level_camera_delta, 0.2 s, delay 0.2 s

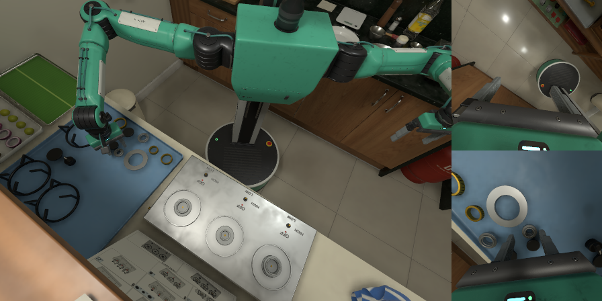R -397 767 393, 0 100 1, -79 0 -61, 54. L 712 588 376, 0 100 0, -100 0 5, 110. Base. Camera 833, 6 89 46, 100 -7 0

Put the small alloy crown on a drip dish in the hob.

R492502506500499500500 L500500499500500500500 B500500500
